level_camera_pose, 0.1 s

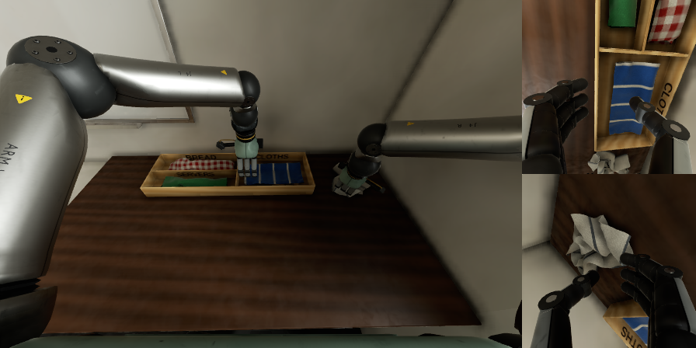R 345 508 455, 30 83 47, -59 55 -60, 28, tips 0 -22 144, 23 23 146, 0 23 146, -23 23 146. L -48 452 479, 0 99 14, -1 -14 99, 57, tips 0 38 145, 23 -36 146, 0 -36 147, -23 -36 147. Base. Head 0 46. Camera 616, 0 72 69, 100 0 0
R586627364530583547441555440028t500500500i500500500m500500500r500500500 L488613370500599514499486599057t500500500i500500500m500500500r500500500 B500500500 E500500

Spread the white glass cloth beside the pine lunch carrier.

R586630363538575553440564453028t500499500i500499500m500499500r500499500
